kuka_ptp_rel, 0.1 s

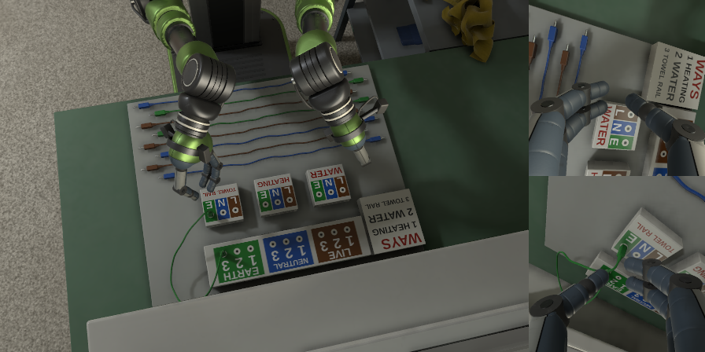R joints -15 14 105 136 75 68, 660 -164 132, 48 0 -88, -55 78 -30, 17, tips 0 -17 146, 12 16 147, -12 16 147. L joints -17 20 100 143 77 12, 639 180 137, 14 41 -90, 97 11 20, 17, tips 0 18 145, 12 -17 147, -12 -17 147. Torso joints 547. Base. Camera 899 -114 992, -27 9 -96, 20 98 4

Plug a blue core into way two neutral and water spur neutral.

R: PTP_REL {A1 -0.15, A2 0.79, A3 -0.03, A4 0.59, A5 0.85, A6 -6.34}
R: GRIP(16.8)
L: PTP_REL {A1 0.29, A2 -0.96, A3 -0.05, A4 0.17, A5 0.19, A6 -5.08}
L: GRIP(17.5)
